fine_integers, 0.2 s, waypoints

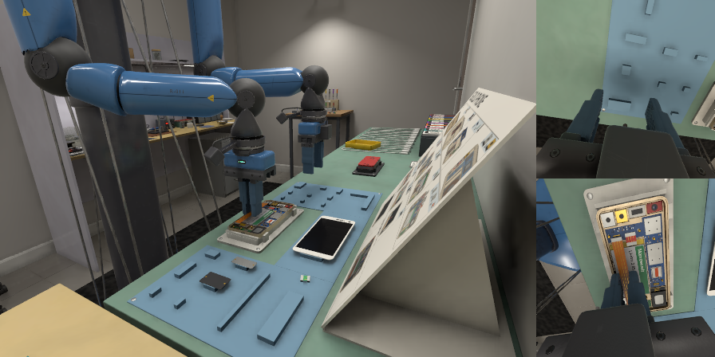R 346 -25 38, 0 0 -100, 100 0 0, 11. L 379 237 67, 0 0 -100, 0 -100 0, 59. Base. Camera 666 -489 282, -49 82 -30, 86 50 -4
34632,-2504,3813,22210,22185,-42,1106,37938,23651,6674,31371,3,-14,5937,0,0,0

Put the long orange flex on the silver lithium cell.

34732,-2553,3544,22211,22185,-46,2606,37946,23643,6693,31378,3,-17,5937,-2,-4,0
